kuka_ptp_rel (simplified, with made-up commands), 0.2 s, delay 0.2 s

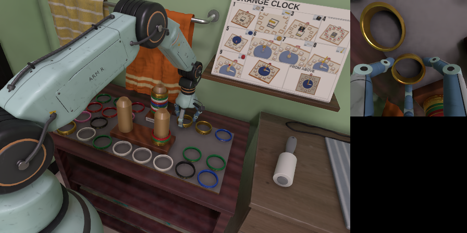R joints 13 57 70 1 45 -133, 590 -147 791, 1 -3 -100, -50 87 -3, 68, tips 0 -42 146, 36 21 146, -36 21 146. Torso joints 281. Base. Camera -165 -337 1411, 75 24 -62, 36 -93 8

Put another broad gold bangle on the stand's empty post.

PTP_REL {A1 0.14, A2 -6.76, A3 5.70, A4 0.01, A5 1.07, A6 -0.14}
GRIP(53.2)
